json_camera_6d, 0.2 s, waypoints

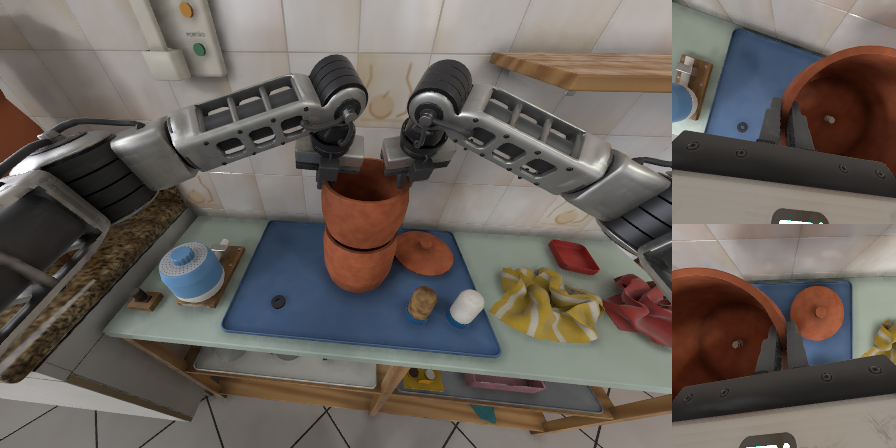R 146 -90 478, 8 33 94, 99 -14 -3, 8. L -23 -86 471, -12 37 92, 99 7 11, 10. Base. Camera 1348, 0 -74 -68
{"right": {"position": [0.146, -0.090, 0.478], "rotation": [-0.124, -0.932, 0.341, 0.989, -0.144, -0.034], "gripper": 0.008}, "left": {"position": [-0.023, -0.086, 0.471], "rotation": [0.022, -0.926, 0.377, 0.992, 0.066, 0.105], "gripper": 0.010}, "base": [0.000, 0.000, 0.000]}

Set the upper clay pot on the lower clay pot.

{"right": {"position": [0.146, -0.083, 0.483], "rotation": [-0.097, -0.934, 0.343, 0.991, -0.121, -0.048], "gripper": 0.000}, "left": {"position": [-0.024, -0.077, 0.477], "rotation": [0.011, -0.927, 0.375, 0.992, 0.056, 0.111], "gripper": 0.000}, "base": [0.000, 0.000, 0.000]}
